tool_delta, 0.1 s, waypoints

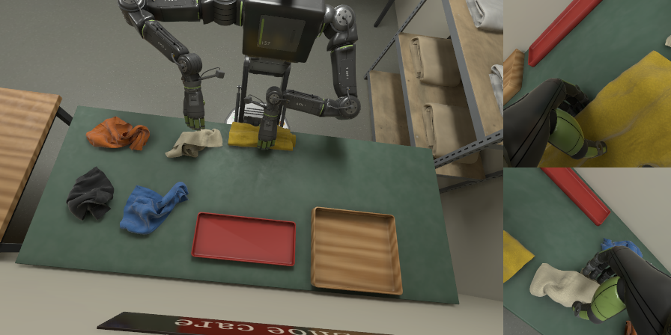R -135 866 507, 0 100 2, 8 2 -100, 47, tips 15 16 124, 21 78 125, 4 78 125, -13 78 122, -27 80 109. L 124 985 483, 0 100 1, 13 -1 99, 56, tips 17 -3 124, 21 -75 125, 3 -73 126, -13 -70 122, -27 -69 109. Base. Camera 1005, 8 94 33, 100 -8 0

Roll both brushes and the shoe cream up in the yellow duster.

R500500500499500499501t500500499i500501500m500500500r500500500 L500500493500500501470t499478499i500505499m501510497r500502500l500499500 B500500500
